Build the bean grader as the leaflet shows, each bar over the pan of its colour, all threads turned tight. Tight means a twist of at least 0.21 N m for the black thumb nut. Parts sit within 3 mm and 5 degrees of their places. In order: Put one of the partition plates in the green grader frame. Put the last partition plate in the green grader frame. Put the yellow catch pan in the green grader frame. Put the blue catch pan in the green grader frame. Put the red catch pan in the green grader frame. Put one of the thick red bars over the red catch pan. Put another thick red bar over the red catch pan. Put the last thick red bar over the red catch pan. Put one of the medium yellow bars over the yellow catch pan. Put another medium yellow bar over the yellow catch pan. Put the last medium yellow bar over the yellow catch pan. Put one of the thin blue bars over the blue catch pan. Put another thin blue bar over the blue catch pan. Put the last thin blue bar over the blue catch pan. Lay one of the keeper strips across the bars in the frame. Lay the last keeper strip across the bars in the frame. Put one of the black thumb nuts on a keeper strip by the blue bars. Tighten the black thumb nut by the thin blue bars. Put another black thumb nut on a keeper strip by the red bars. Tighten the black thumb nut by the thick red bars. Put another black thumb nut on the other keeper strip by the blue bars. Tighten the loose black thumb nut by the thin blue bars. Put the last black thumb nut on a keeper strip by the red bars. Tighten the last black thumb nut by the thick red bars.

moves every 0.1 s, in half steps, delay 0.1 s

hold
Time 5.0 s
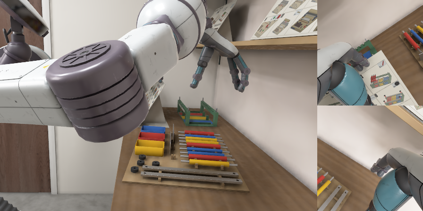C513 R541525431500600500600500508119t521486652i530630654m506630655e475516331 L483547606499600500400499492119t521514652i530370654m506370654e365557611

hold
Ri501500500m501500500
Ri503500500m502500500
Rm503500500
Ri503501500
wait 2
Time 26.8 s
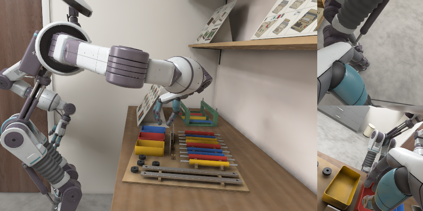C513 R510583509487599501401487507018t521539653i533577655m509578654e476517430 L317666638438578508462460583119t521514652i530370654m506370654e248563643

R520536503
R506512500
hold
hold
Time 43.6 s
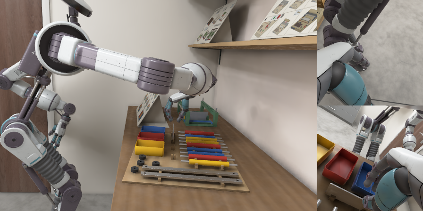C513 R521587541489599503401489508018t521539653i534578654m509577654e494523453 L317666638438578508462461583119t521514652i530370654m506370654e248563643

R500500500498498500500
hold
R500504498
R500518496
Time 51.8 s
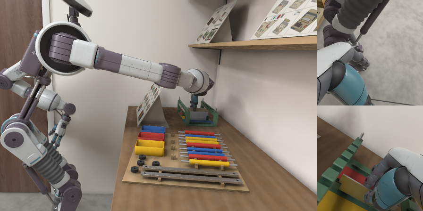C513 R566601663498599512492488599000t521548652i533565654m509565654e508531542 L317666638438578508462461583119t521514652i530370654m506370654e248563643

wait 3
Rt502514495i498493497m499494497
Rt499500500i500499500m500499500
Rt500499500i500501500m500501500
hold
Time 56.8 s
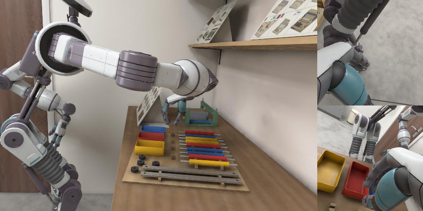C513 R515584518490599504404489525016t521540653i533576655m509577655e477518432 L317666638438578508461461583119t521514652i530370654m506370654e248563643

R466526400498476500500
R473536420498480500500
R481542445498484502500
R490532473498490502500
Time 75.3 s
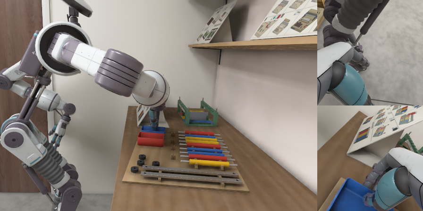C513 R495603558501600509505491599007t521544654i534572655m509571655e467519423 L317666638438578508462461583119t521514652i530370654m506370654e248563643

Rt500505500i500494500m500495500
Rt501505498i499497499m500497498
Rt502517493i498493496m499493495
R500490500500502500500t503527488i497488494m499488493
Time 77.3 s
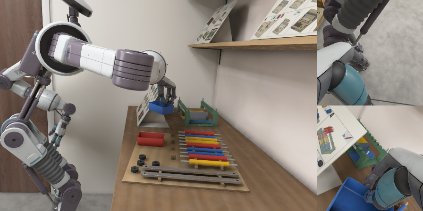C513 R511572567507600506579491561000t522550653i534567654m509567654e478517432 L317666638438578508462460583119t521514652i530370654m506370654e248563643

R544486527498538498500
R544488527498538500500
R546488529500538500500
R544490529498538498500
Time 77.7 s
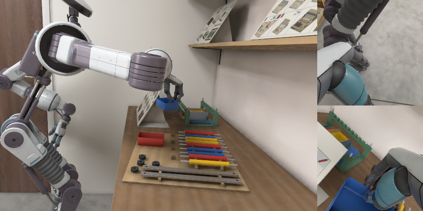C513 R520568572508600504593491536000t522550653i534567654m509567654e488519444 L317666638438578508462460583119t521514652i530370654m506370654e248563643

R544492529498538498500e547506577
R544492529498540500500e545502577
R544492531498540500500e543504580
R542494531498538500500e539506582
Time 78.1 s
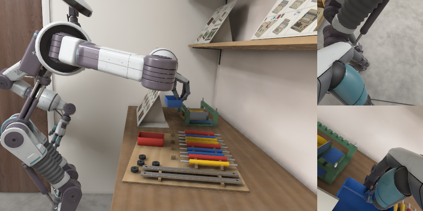C513 R530566578509600502599491509000t522550653i534567654m509567654e498520459 L317666638438578508462460583119t521514652i530370654m506370654e248563643

R544494531498538500500
R544494531498538500500
R542496533498538500500
R542496535498538500500e527490584
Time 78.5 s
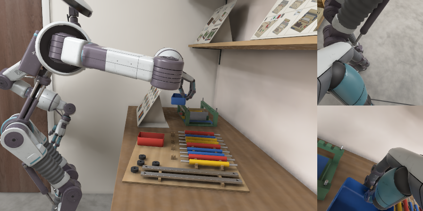C513 R539565584508600500598492481000t522550653i534567654m509567654e505522475 L317666638438578508462460583119t521514652i530370654m506370654e248563643

R540498536498538500500e527464582
R540498536498538498500e525446581
R540500538498538500500e521444583
R538498538498538500500e517444585
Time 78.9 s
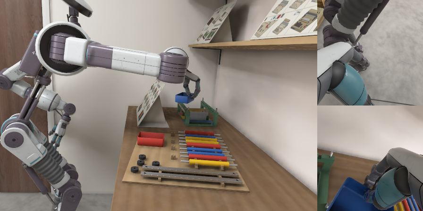C513 R549564592507600496587492451000t522550653i534567654m509567654e511513496 L317666638438578508462460583119t521514652i530370654m506370654e248563643

R537502540500538500500e513446587
R537504540500538498500e509448590
R535504542500538498500e504450592
R533508542500538500500e500458594
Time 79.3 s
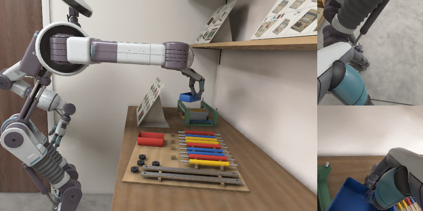C513 R556565599506600495572492432000t522550653i534567654m509567654e513505509 L317666638438578508462460583119t521514652i530370654m506370654e248563644

R531510542500538500500e494458595
R529516540500538500500e492468599
R529516542500538498500e486472599
R526530536500538500500e484486599
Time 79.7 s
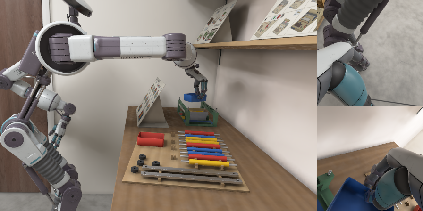C513 R563567608504600493550492414000t522550653i534567654m509567654e512497529 L317666638438578508462460583119t521514652i530370654m506370654e248563643

R524530535500538498500e480496595
R520540527500538498500e481522583
R515546521500538498500e480540573
R511554513500532500500
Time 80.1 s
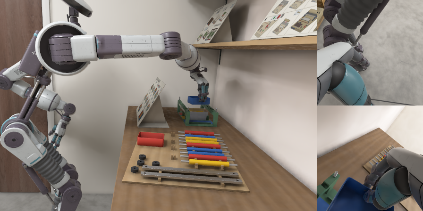C513 R568576616501600492521492403000t522550653i534567654m509567654e507500553 L317666638438578508462461583119t521514652i530370654m506370654e248563644

R506560508500520500500
R502552502
R500526502
R500504500502500498500
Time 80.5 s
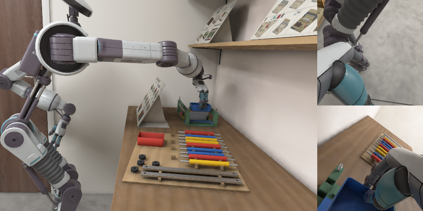C513 R569586617499600491508491401000t522550653i534567654m509567654e506507559 L317666638438578508462461583119t521514652i530370654m506370654e248563643

R498498500
hold
hold
R502514500500498502500
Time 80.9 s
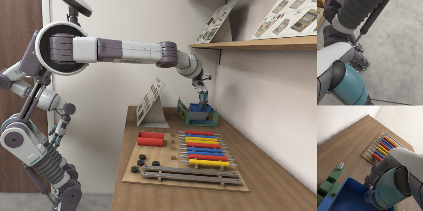C513 R569587617500600492508492401000t522550653i534567654m509567654e506507558 L317666638438578508462461583119t521514652i530370654m506370654e248563643

R500528500500498504500
R498542500
R500546500500500502500
R500554500
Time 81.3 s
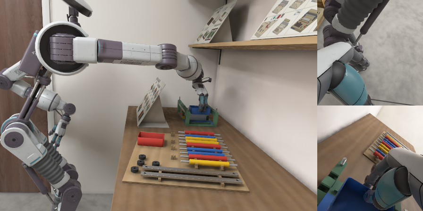C513 R569592617498600492509492401000t522550653i534567654m509567654e505510559 L317666638438578508462461583119t521514652i530370654m506370654e248563643

R500556500e493526512
R500550500
R500536500
R500520500
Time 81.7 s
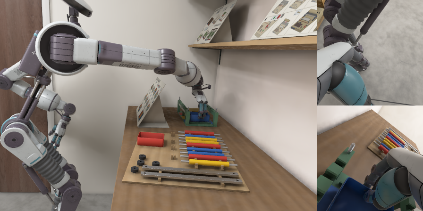C513 R569604617497600492509492401000t522550653i534567654m509567654e504518562 L317666638438578508462461583119t521514652i530370654m506370654e248563643

hold
R500500500
hold
Rt502521492i498490496m499490495
Rt501507498i499497499m500497499
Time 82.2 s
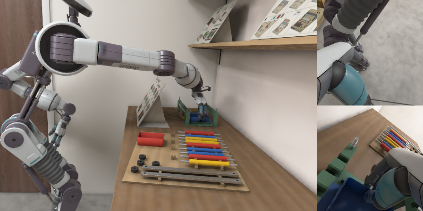C513 R569606617498600492509492401000t522550653i534567654m509567654e503518562 L317666638438578508462461583119t521514652i530370654m506370654e248563643

Rt500499500i500501500m500501500
hold
Ri500501500
Rt500500499m500501500
Rt500498500i500503500m500503500
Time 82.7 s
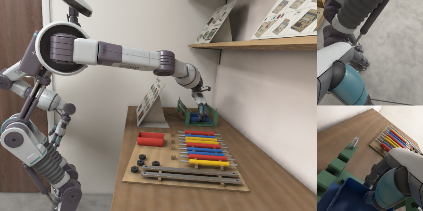C513 R569606617498600492509492401001t521547653i534569655m509569654e503518562 L317666638438578508462461583119t521514652i530370654m506370654e248563643

Rt500493500i500507500m500508500
Rt500493500m500507500
Rt500495500m500504500
hold
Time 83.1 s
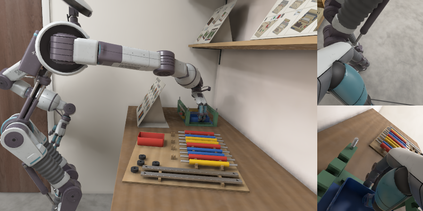C513 R569606617498600492509492401015t521541653i534575654m509576654e503518562 L317666638438578508462461583119t521514652i530370654m506370654e248563643

hold
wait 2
R500472500
R498442498500498500500m500501500
R495424488500490500500
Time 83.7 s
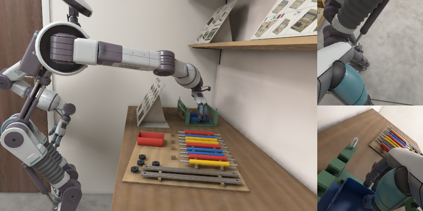C513 R569604617498600492509492401015t521540653i534576655m509576654e504518562 L317666638438578508462461583119t521514652i530370654m506370654e248563643

R489430479500480500500e524436436
R482446467500470500500e527436418
R475464459500464502500e524444408
R471480452500460502500e520452403
